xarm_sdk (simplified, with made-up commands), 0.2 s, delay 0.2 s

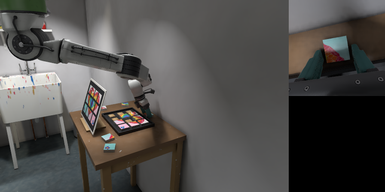R 918 -134 20, 33 -18 -93, -48 -88 0, 64. Base. Camera -35 -734 525, 79 52 -32, 55 -84 1
arm.set_servo_cartesian([917.6, -134.5, 19.6, 179.9, -22.2, -28.6])
arm.set_gripper_position(581)
base.move(0.0, 0.0, 0.0)

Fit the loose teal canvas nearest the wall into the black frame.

arm.set_servo_cartesian([917.6, -134.7, 19.7, 179.9, -22.3, -28.6])
arm.set_gripper_position(373)
base.move(0.3, 0.1, 0.0)
